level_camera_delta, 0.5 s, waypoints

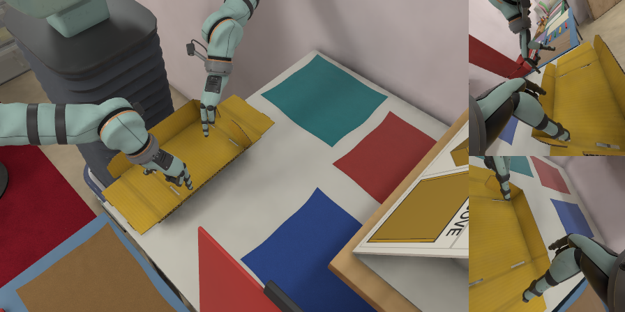R -151 688 431, -20 97 10, 94 22 -25, 61, tips 13 -11 103, 12 89 104, 5 37 62. L -65 678 595, -2 100 -5, 18 6 98, 54, tips 14 6 105, 13 -85 105, 5 -37 63. Base. Camera 780, -1 81 58, 100 1 0

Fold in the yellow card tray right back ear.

R493501457501538511499t500500500i500501500m500500500 L501511473506499498507t499505499i500497499m500500500
